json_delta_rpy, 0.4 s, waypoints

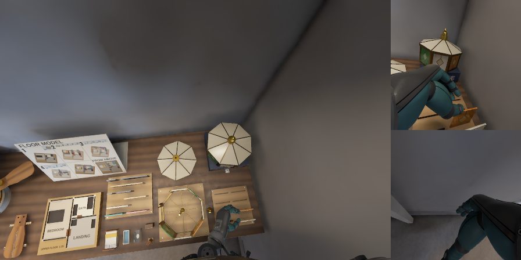R -157 -223 627, 22 30 -93, -50 -78 -38, 96, tips 15 -12 123, 21 106 124, 4 106 125, -13 107 122. L 92 -183 932, -2 -75 -66, -100 4 -1, 17, tips 15 -31 124, 21 -63 125, 4 -62 125, -12 -63 122. Base. Head -7 69. Camera 216 -7 1740, 36 -4 -93, -12 -99 0

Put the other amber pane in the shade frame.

{"right": {"position": {"x": -0.2, "y": 1.6, "z": -0.5}, "rotation": {"roll": 0.1, "pitch": 0.0, "yaw": 0.0}, "thumb": {"thumb_x": 0.0, "thumb_y": 0.1, "thumb_z": 0.0}, "index": {"index_x": 0.0, "index_y": -0.1, "index_z": 0.0}, "middle": {"middle_x": 0.0, "middle_y": -0.1, "middle_z": 0.0}, "ring": {"ring_x": 0.0, "ring_y": -0.1, "ring_z": 0.0}}, "left": {"position": {"x": 10.5, "y": -13.3, "z": 0.0}, "rotation": {"roll": 0.3, "pitch": 0.1, "yaw": 0.7}, "thumb": {"thumb_x": 0.5, "thumb_y": -0.2, "thumb_z": -0.2}, "index": {"index_x": 0.0, "index_y": 0.2, "index_z": -0.1}, "middle": {"middle_x": 0.0, "middle_y": -0.9, "middle_z": 0.1}, "ring": {"ring_x": 0.1, "ring_y": 0.0, "ring_z": 0.0}}, "base": {"forward": 0.2, "left": -0.3, "turn_left": 0.0}, "head": {"pan": 0.3, "tilt": -0.2}}
